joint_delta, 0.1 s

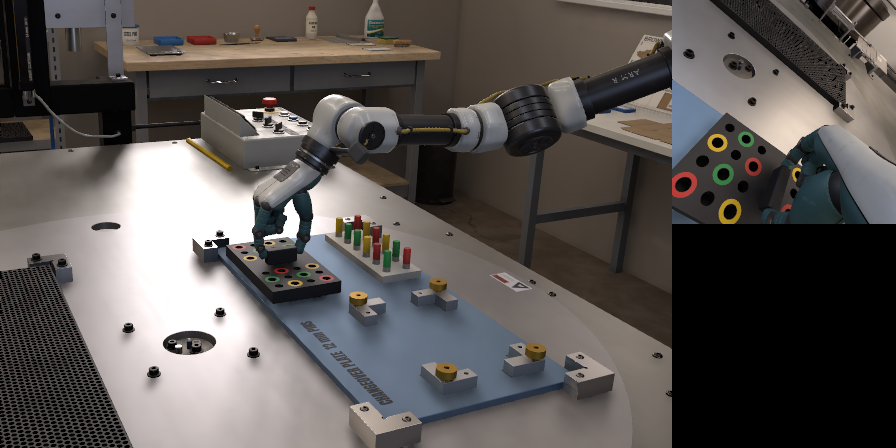R joints 29 57 52 46 -57 3, 437 -738 54, 0 0 -100, 84 -55 0, 28, tips 15 17 124, 15 77 125, 7 43 72, -10 40 64, -21 39 58. Torso joints 406. Base. Camera 1471 -52 533, -82 -47 -33, -51 86 4

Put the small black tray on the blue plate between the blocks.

R496507513503492508485t502527493i503472493m500500497r500500497l501500497 B500500500
